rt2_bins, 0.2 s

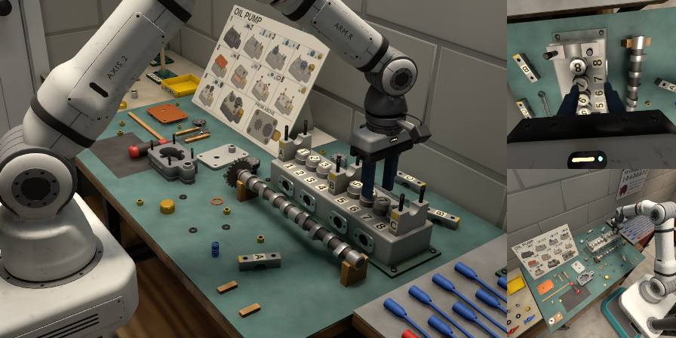R 614 -174 129, 1 -1 -100, -100 -1 -1, 41. Base. Camera -135 -857 709, 50 72 -48, 83 -56 1

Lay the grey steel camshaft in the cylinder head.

0 105 159 127 129 128 128 153 128 128 128
